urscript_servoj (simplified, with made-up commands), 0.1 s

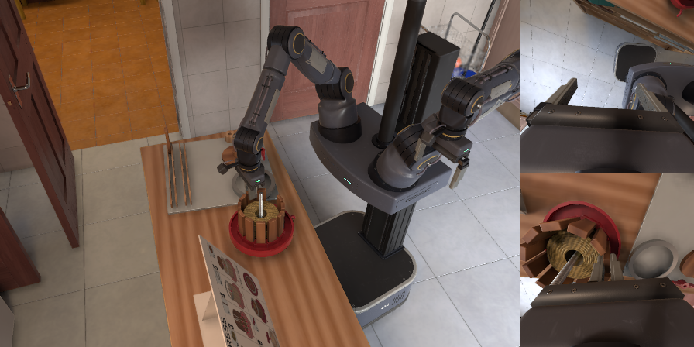R joints -26 51 -7 85 -16 53 34, 507 -34 139, 0 0 -100, -4 -100 0, 10. L joints -4 -33 -10 110 -25 100 -9, 180 360 404, 0 0 -100, 0 -100 0, 110. Torso joints 530. Base. Camera 1014 874 1233, -37 -62 -69, -85 52 0
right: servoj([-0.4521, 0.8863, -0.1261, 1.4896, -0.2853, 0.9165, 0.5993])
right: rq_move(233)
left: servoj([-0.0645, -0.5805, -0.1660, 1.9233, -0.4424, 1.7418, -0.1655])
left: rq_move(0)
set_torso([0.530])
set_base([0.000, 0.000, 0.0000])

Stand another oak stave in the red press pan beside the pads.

right: servoj([-0.4532, 0.8874, -0.1261, 1.4872, -0.2854, 0.9195, 0.6001])
right: rq_move(207)
